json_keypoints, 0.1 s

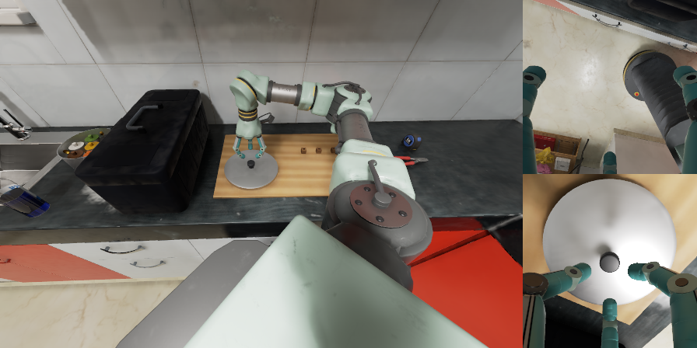R 451 -410 105, 0 0 -100, -69 72 0, 46, tips 0 -32 146, 27 16 147, -27 15 146. L 521 191 435, 0 0 -100, 0 -100 0, 142, tips 0 82 147, 71 -41 147, -71 -41 147. Base. Head -48 48. Camera 79 -61 548, 45 -50 -75, -74 -67 0
{"right": {"points": [450.8, -410.5, 224.6, 473.6, -434.3, 104.5, 427.7, -386.4, 104.7], "thumb": [0.0, -31.7, 146.1], "index": [26.8, 15.5, 146.5], "middle": [-26.8, 15.4, 146.4]}, "left": {"points": [521.2, 190.9, 555.4, 521.0, 110.0, 435.3, 520.9, 272.1, 435.4], "thumb": [0.0, 82.0, 146.6], "index": [71.1, -41.0, 146.5], "middle": [-71.1, -41.0, 146.5]}, "base": [0.0, 0.0, 0.000], "head": [-0.836, 0.837]}

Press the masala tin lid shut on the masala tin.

{"right": {"points": [450.8, -410.8, 223.7, 473.9, -435.0, 103.8, 428.2, -386.9, 103.6], "thumb": [0.0, -31.5, 146.1], "index": [26.6, 14.9, 146.4], "middle": [-26.3, 15.2, 146.4]}, "left": {"points": [520.8, 191.3, 555.4, 520.6, 110.3, 435.4, 520.6, 272.4, 435.4]}, "base": [-0.1, -0.1, 0.000]}
